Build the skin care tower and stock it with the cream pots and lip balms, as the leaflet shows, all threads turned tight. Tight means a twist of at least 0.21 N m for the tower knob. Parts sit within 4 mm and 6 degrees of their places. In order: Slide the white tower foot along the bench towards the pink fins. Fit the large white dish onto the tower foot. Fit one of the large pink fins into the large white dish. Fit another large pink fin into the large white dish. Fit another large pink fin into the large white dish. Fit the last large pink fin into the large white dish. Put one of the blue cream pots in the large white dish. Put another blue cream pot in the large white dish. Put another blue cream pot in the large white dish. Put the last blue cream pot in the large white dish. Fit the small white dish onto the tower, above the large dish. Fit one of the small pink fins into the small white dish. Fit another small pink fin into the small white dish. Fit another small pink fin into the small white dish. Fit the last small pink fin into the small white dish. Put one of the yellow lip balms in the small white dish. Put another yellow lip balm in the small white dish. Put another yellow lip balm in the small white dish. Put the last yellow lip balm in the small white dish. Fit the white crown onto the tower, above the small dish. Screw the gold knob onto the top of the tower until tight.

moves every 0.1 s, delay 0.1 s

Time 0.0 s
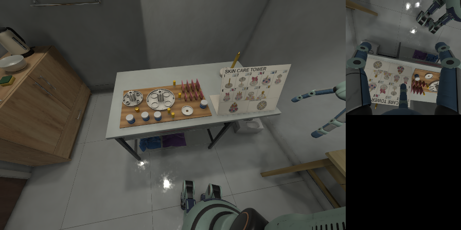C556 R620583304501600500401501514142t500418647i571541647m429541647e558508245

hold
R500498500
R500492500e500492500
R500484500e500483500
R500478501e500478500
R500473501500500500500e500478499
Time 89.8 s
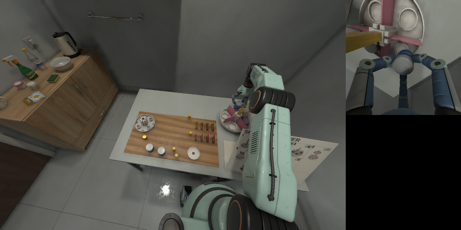C556 R620667385505599484499516599041t500472646i525515646m475514646e584582318

R500516489
R499508494
hold
hold
hold
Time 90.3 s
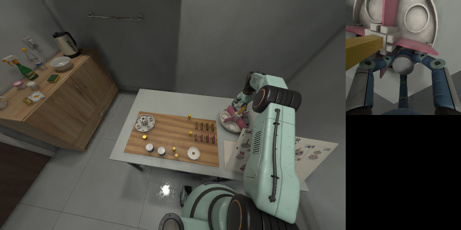C556 R621674381506599485498515599041t500472646i526514646m475515646e586579317

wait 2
R501500500501500500500
R501503500
R500506500i485492495m513492495
R500508501
R500508501
R500507500
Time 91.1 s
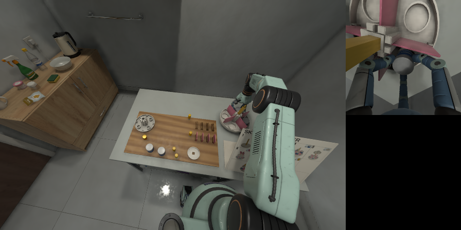C556 R621677381506599485498515599041t500472646i525515647m475515646e586580317

R500506500
hold
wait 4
R500502500t500506498i493495497m507496497
Rt500499500i499500500m501500500
Rt500498500i502501500m498501500
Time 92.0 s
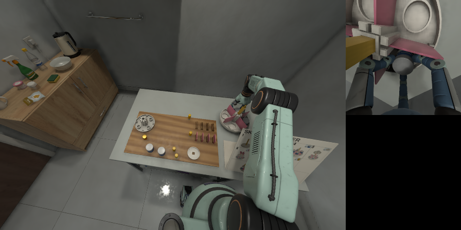C556 R621679381506599486498515599042t500472646i525515647m475514646e586582317

Rt500496500i504502500m497502500
R500501499t500494500i505503500m495503500
Rt500493500
Rt500492500m498501500
Rt500492501
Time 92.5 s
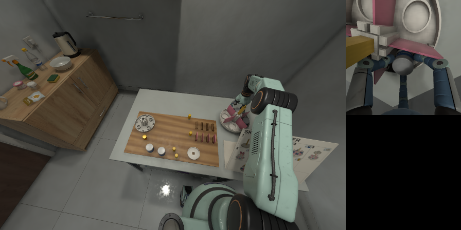C556 R621679381506599485498515599051t500469646i530517647m470517646e586582317

Rt500492501
R501501498i501500499
Rt500492501
Ri501499499
Rt500491502
R501496498i501500500
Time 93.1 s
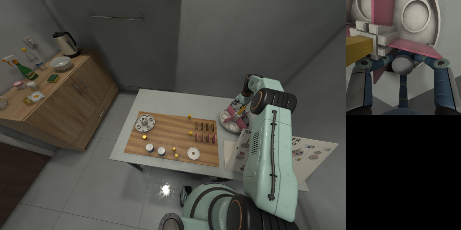C556 R621679381506599485498515599052t500467646i530517646m469518646e586583317

R501488497t500491502
R501480498501499500500i501500501
R500476500501498500500
R498472502500494500500t500497500
R496467505499489500500t500499500
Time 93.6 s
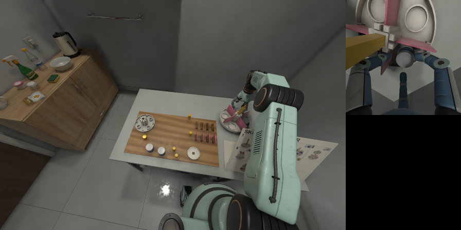C556 R621671381506599486496515599058t500459648i531517647m469518646e585577316

R493465509498484500500t500505499i499500500
R491467512497479500500t500506499
R488474511497478500500t500505499
R485481508498479499500
R478487501498481499500
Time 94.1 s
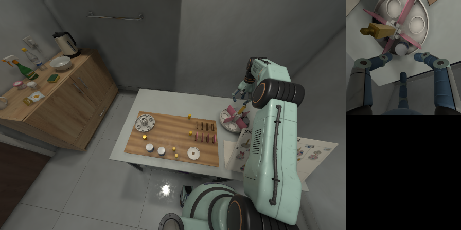C556 R616654386511598485462518591055t500464647i530517647m469518646e581571317

R468491494498482499500
R457494487499483499500
R448497480499485499500
R443500475499487499500
R442503473498489500500
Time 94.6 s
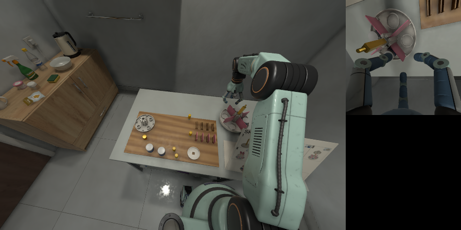C556 R594650380518597487436522574054t500464646i530517647m469518646e568554312

R444505472498490500500
R445506471499492500500
R444506471499493500500
R444507470499494500500
R445508470499494500500
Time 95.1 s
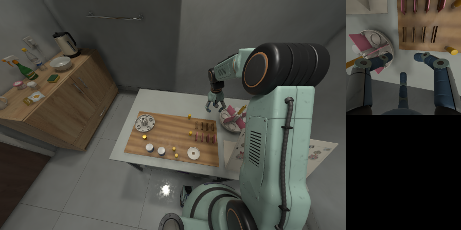C556 R563653364522597489424524561054t500464646i530517647m469518646e552539304

R445508470499494500500
R445508470499494500500
R445508470499495500500
R445508469499494500500
R445508469499494500500
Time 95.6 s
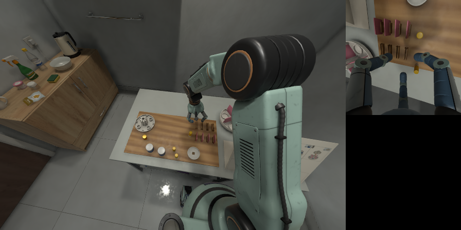C556 R533658347524597491418525552054t500464646i530517647m469517646e537533297

R445508468499494500500
R445508468499494500500
R446507468499494501500
R446507466499494501500
R449509464499494500500
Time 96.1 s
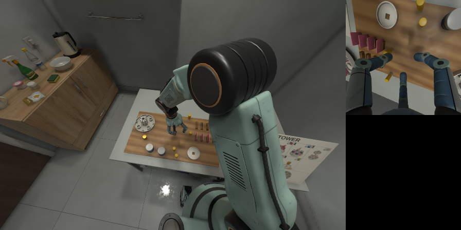C556 R504662330526596494413526542054t500464646i530517647m469517646e520533291

R452513462499493500500
R459519462499494500500
R469525464
R479525471499498501500
R489519480
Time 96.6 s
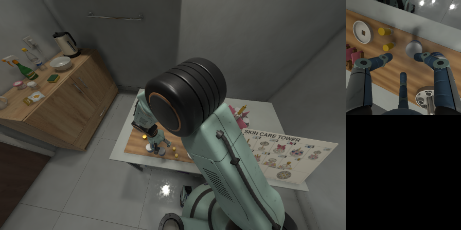C556 R482671310528596495410527533054t500464646i530517647m469517646e503537284

R495512489
hold
hold
hold
hold
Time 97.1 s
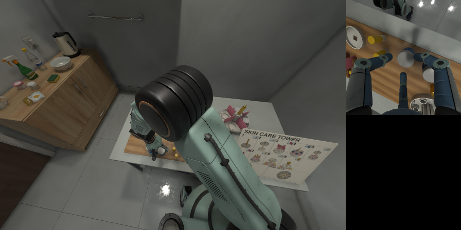C556 R480676305527596495409527532054t500464646i530517647m469517646e498540283

hold
R501506500t500498500i503502500m498501500
R501513501
R500515501t500498500i502501500
R500515500m499501500
R500513500
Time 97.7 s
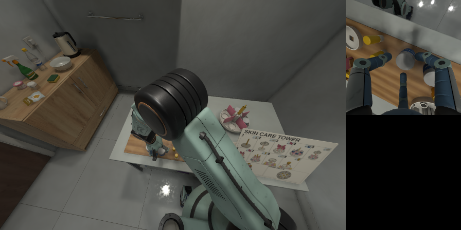C556 R480680306527596495409527532059t500463647i533519647m468518646e497543285

R500510500
R500505500501500500500
R500502500
hold
hold
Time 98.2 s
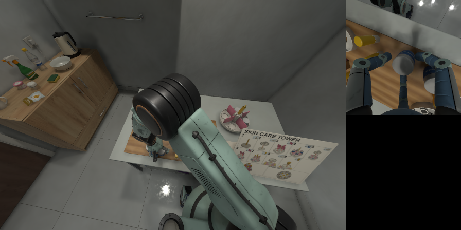C556 R480684306527596495409527532059t500462647i533519647m467519646e495546286

Rt500505500i495497500m504498500
hold
Rt500505500m504498500
Rt500505500i495497500m504498500
Rt500505500i495497500m504498500
Rt500505500i499500500m504498500
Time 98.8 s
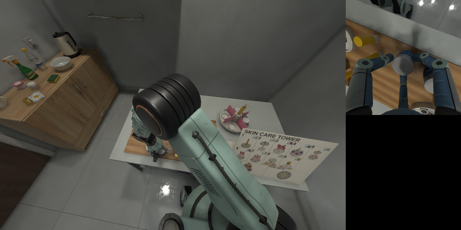C556 R480684306527596496409527532049t500468647i528516647m472517646e495546286

Rt500499500m504498500
Rt500502500i497498499m501499500
Rt500506498i491494497m505496498
Rt500511497i486491495m510494496
Rt500512495i484490493m513492494
Rt500512496
Ri485491494
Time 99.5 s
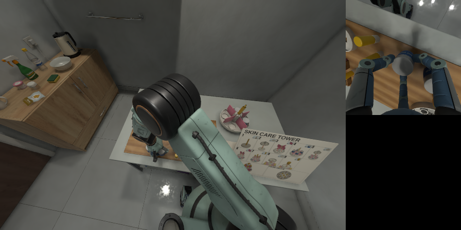C556 R480684306527596495409527532042t500471646i526515647m475515646e495546286

hold
hold
R500490500
R502478502
R509467506
R517459511
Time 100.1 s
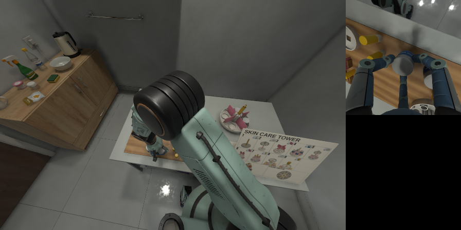C556 R480680306527596496409527532042t500471646i525515647m475514646e497543285

R525456517
R532457522
R537462524499497499500
R542468525499494499500
R547476526500490500500
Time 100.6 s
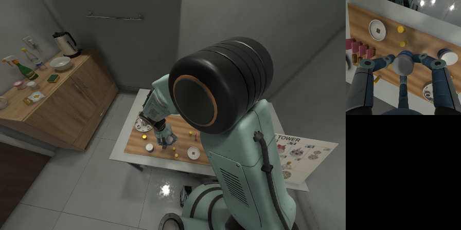C556 R495658316526596496409526531042t500471646i525515647m475514646e514528281

R551484526501485500500
R553490525501482499500i486490494m513494495
R554495524500480499500
R555500524500478499500
R556503523501476499500
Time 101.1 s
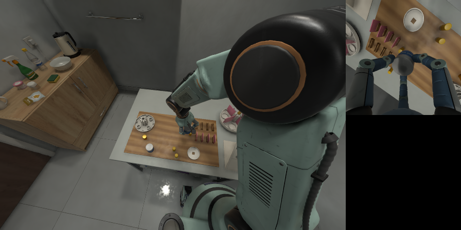C556 R522649330526597503403526504042t500471646i526515647m475515646e531521280

R556505522501476499500
R556506522501476499500
R557507520501477499500
R557508518500478499500
R558509516500480500500
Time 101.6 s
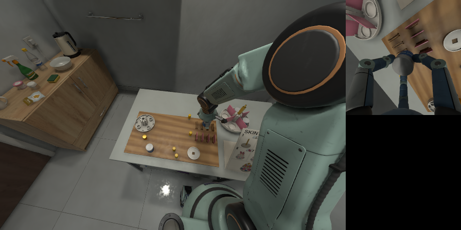C556 R553652342522596514411526463042t500471646i526515647m475515646e546521283

R558510513501483500500
R558512507501487499500
R558514502501492499500
R556520500500496499500
R552525501
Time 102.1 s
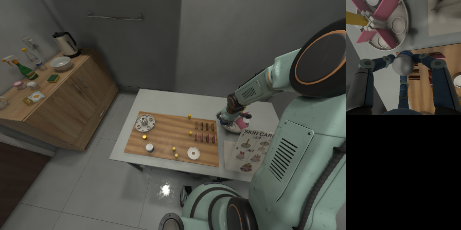C556 R584658347517596520425526440042t500471646i526515647m475515646e562525288

R543529505
R533531509501500500500
R521525509
R512517507
R505508503
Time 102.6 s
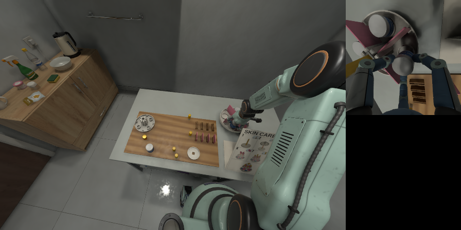C556 R604673349517597520425526439042t500471646i526515647m475515646e576537297

hold
Rm512492495
hold
hold
R500501501
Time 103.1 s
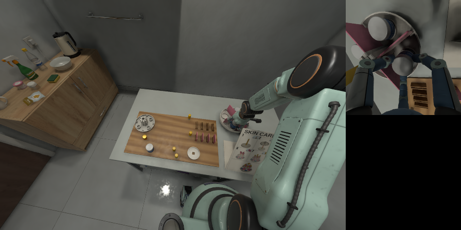C556 R606675350517596520425526439042t500471646i526515647m475515646e577539299

R499502501499500500500
R499505500
R500507500
R500507500
R500506500
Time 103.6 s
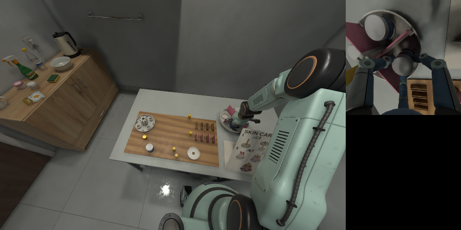C556 R606677351517597519425526438042t500471646i526515647m475515646e577540300

R500506500
R500506500
hold
hold
R500501500
hold
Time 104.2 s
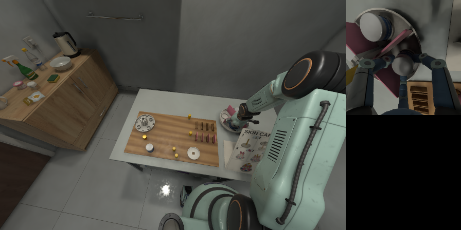C556 R606680351517597520425526439042t500471646i526515647m475514646e578542302

hold
Rt500506498i493495498m507497498
Rt500501500i499500500m501500500
Rt500498500i502501500m498501500
Rt500496500i503502500m496502500
Rt500496500i503502500
hold
R500500500t500498500
hold
Rm499501501
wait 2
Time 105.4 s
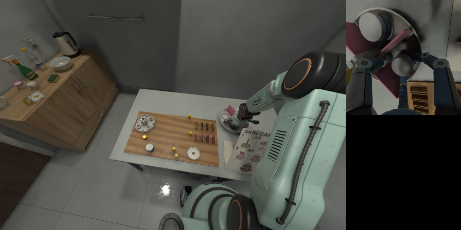C556 R606680351517597520425526439053t500465647i530517647m470517647e578542302

R500495500
R500490500
R499491500
R497495499
R491495499500501500500
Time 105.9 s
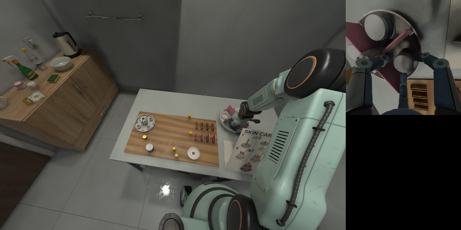C556 R605677351517597520425526439053t500465647i530517647m470518647e577540300

R484493498500502500500
R477491496500502499500
R471489495500502499500
R464487495500503499500
R458486494499504499500
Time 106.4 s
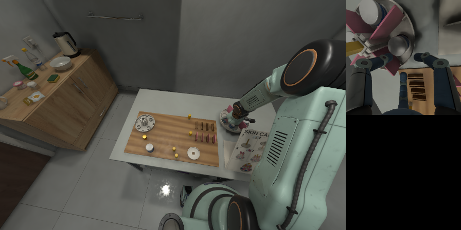C556 R594672349519596519424527441053t500465647i530517647m470518647e570536298

R453485492499504499500
R450485491500504500500
R448486490500505500500
R446487489499505499500
R442490487499505499500
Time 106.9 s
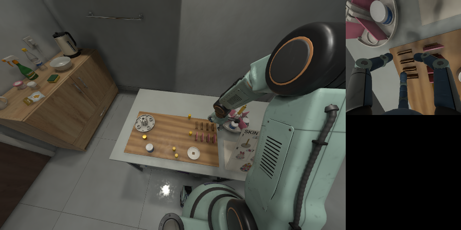C556 R567663344522596517420528448053t500465647i530517647m470518647e554528293

R440493486499505500500
R442496484499504500500
R441500482499504500500
R441503480499504500500
R441506479499504500500
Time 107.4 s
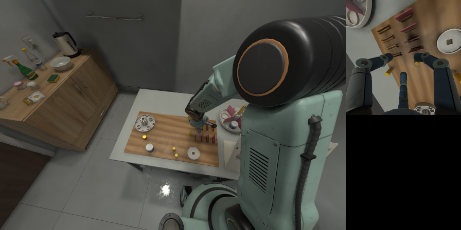C556 R535661335526596515416530455053t500465647i530517647m470518647e536525287

R442507479499504500500
R442508479499504500500
R442508480498505500500
R442508481498506500500
R441508482498507500500
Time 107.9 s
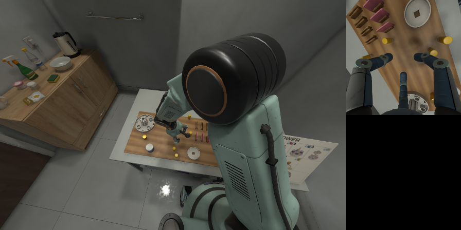C556 R504664324529595511413531462053t500465647i530517647m470518647e517529285

R441509483498508500500
R440510483499508500500
R442512484499507499500
R449515486498506499500
R457517488498505500500
